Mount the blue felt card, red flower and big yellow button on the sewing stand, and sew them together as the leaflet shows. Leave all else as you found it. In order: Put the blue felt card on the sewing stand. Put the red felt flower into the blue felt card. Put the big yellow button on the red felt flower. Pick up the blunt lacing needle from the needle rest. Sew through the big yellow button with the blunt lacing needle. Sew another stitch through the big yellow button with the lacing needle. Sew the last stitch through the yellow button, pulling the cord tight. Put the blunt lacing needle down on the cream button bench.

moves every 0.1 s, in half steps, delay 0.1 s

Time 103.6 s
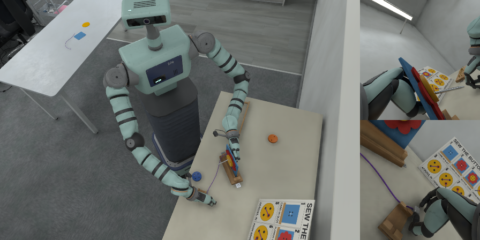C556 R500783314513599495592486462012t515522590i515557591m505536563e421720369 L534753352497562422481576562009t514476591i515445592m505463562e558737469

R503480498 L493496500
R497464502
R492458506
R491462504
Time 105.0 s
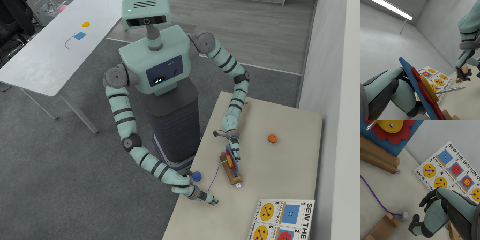C556 R502774313512599494592487463012t515522590i515557591m505536563e418716367 L535753352497562422481576562009t516476591i515445592m505463562e558737469

R492446524482476519500t500501500 L538480510512498499500t500499500
R496448527483476521500t500500501 L528470503519496499500t497500500
R496456527481476522500t500503500i500497499m500500499 L518462495526494499500t496501500
R495464528481476522500t500501500i500499500 L510458491532494498500e544406451
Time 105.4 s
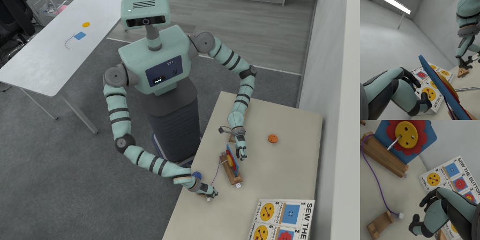C556 R500763318499598481598497482011t515522590i515557591m505536563e414709362 L542749353498570428480570569008t517475591i515445592m505463562e565728470

R493470529483476521500t500504499i500497499 L505456489535494498500e536402447
R494474531483476521500t500499500i500500501 L505454489536494500500
R495478532482476519500m500500501 L505454489536494500500
R495482535483476521500 L503454491535494498500
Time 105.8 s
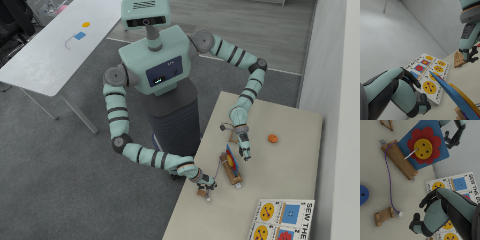C556 R499757323489593465599512499008t515524590i515555591m505536562e412704360 L544740351502586448477551583009t515476591i515445592m505463562e573709460

R495484535483478521500 L502454489535494498500
R495488535483478521500 L502456489533494499500
R495490535483476521500 L497460488532494500500
R495490535482476519500 L488466486527496501500
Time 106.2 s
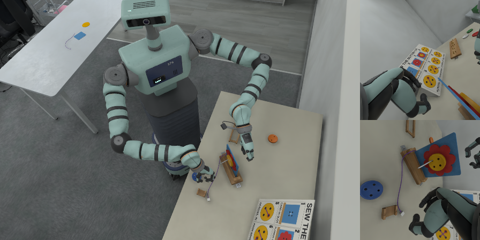C556 R498755330482585450595528514010t515523590i515555592m505536563e413700359 L545732349505596472473529592009t515476591i515445592m505463562e573693450

R493492536482476519500 L472476487517498500500
R495492535483476521500 L461486488509498499500
R495492535483478521500 L471492493504498499500
R493494536483478521500
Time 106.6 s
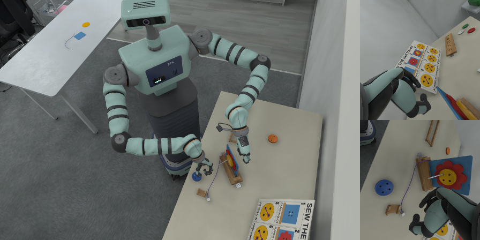C556 R497753337480574435585545526010t515523590i515555592m505536563e415698359 L540728346505598483471518594009t515476591i515445592m505463562e569687441

R493492536483476521500 L497498502
R495492535483476521500
R496494534482478519500
R496496534482478519500
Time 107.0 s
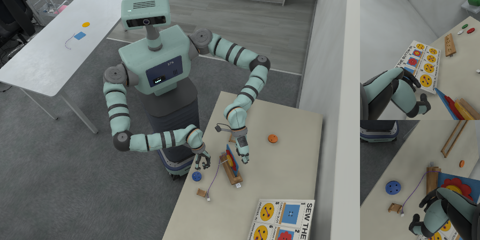C556 R496752344483561422571562533010t515523590i515555592m505536563e417695359 L539728346505599484471517594009t515476591i515445592m505463562e568686440

R497496531482476519500
R499496527482476519500
R503498527482476519500
R507500524482476519500
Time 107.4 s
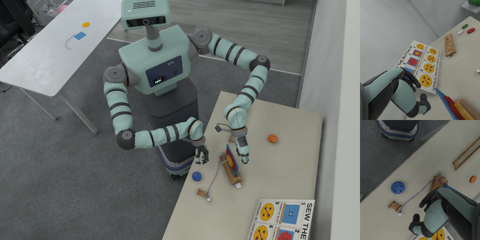C556 R496751350490546412555576534010t515523590i515555592m505536563e422694360 L539728346505599484471517594009t515476591i515445592m505463562e568687440

R510502522482476519500 L498496501
R512504518482476519500
R516504516481476518500
R519506514482474517500
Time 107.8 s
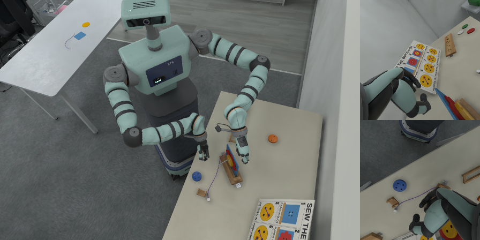C556 R499752354502533405536588531010t515523590i515555592m505536563e428693362 L539728346505599484471517594009t515476591i515445592m505463562e568686440

R522508512482474517500e531498513
R524508510482474517500
R526508509482474517500
R526510507482474517500
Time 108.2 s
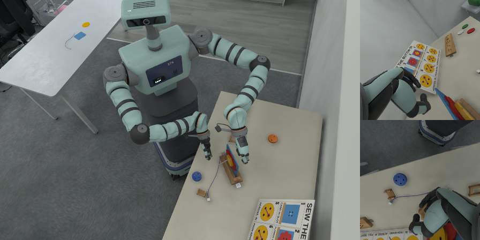C556 R505754356518520404519595524010t515523590i515555592m505536563e435693365 L539728346505598483471517594009t515476591i515445592m505463562e568686440

R526510507484474516500
R527508508484476516500
R530506509486478514500
R534504508488480511500
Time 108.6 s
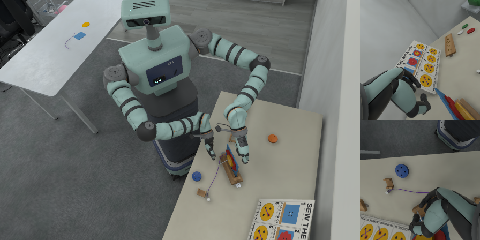C556 R513756358534512407503599513010t515523590i515555592m505536563e441695368 L539728346505599484471517594009t515476591i515445592m505463562e568686440

R539502508493488507500
R539498508
R523496506500498500500
R507496503
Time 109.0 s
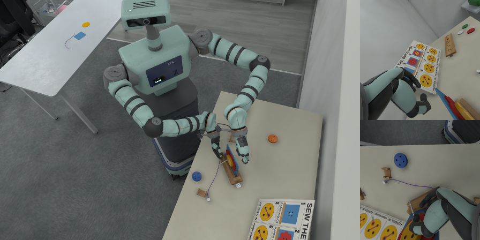C556 R522757359540509409497600509010t515523590i515555592m505536563e448696373 L539728346505598483471517594009t515476591i515445592m505463562e568686440

hold
hold
R497498502
hold
hold
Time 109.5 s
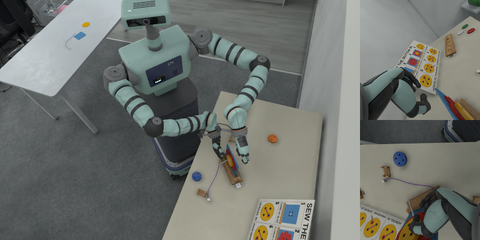C556 R522757359540509409497600509010t515523590i515555592m505536563e448696374 L539728346505598483471517594009t515476591i515445592m505463562e568686440

R498496501
hold
hold
R504496492
R510496483
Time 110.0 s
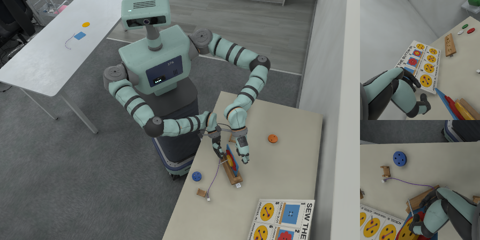C556 R522757359541509409497600509010t515523590i515555592m505536563e448696374 L539728346505598483471517594009t515476591i515445592m505463562e568686440

R514496481
R514494481
R508494490
hold
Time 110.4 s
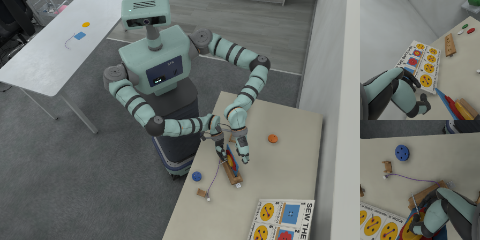C556 R526757354540509409497600509010t515523590i515555592m505536563e449696375 L539728346505598483471517594009t515476591i515445592m505463562e568686440

hold
Rt500502501i500497500
Rt500505501i501495500
Rt500505500i501495500
Ri501494500
